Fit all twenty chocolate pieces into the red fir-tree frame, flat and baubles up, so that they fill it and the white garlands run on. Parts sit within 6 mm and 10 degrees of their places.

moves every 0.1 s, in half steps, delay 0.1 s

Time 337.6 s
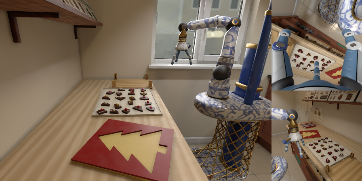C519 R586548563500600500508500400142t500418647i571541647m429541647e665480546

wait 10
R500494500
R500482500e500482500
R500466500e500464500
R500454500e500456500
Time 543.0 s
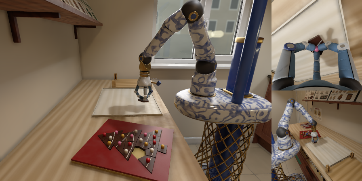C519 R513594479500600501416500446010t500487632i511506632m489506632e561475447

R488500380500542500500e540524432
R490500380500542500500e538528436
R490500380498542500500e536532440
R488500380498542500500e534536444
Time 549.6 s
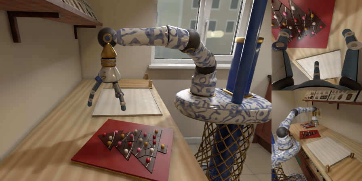C519 R473566405500600500429500570142t500418647i571541646m429541647e553506422

done
